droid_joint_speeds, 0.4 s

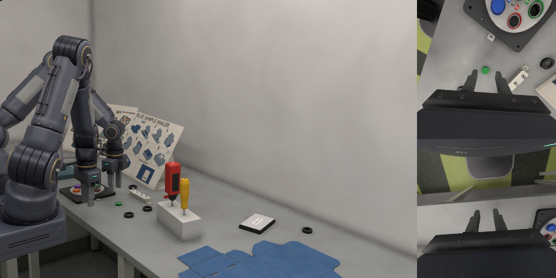R joints -46 39 -16 130 -17 24 50, 290 -51 77, 0 0 -100, 0 100 0, 30. L joints -22 50 1 100 -29 42 -15, 445 33 71, 0 0 -100, 88 48 0, 41. Torso joints 587. Base. Camera -340 -1339 651, 66 71 -24, 74 -67 4

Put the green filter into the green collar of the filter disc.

[0.00, 0.00, 0.00, 0.00, 0.00, 0.00, 0.00, 0.73, -0.03, 0.11, 0.02, -0.11, -0.01, 0.01, -0.01, 0.63, 0.000, 0.000, 0.000, 0.000]
